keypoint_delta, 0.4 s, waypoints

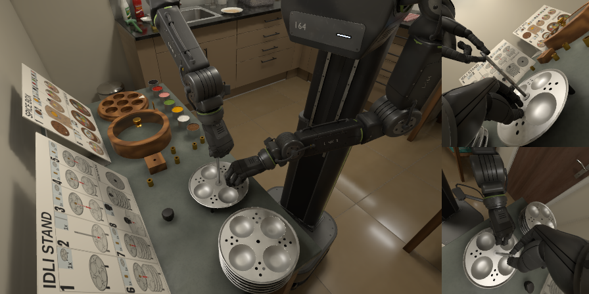R -20 465 501, -24 93 29, 61 38 -70, 0, tips 12 31 104, 13 48 105, 5 37 55, -8 35 49, -18 34 45. L 21 587 494, -42 90 -11, 87 43 23, 1, tips 13 -33 104, 20 -46 105, 5 -47 106, -8 -34 56, -18 -33 50. Base. Camera 632, -2 67 75, 100 2 0

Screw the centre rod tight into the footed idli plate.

R451501494615498520574501506t503508498i501494498m500500501r500500500l500500500 L500505500515507503489495496t499515503i500500500m500500500r500500500l501501500 B500500500
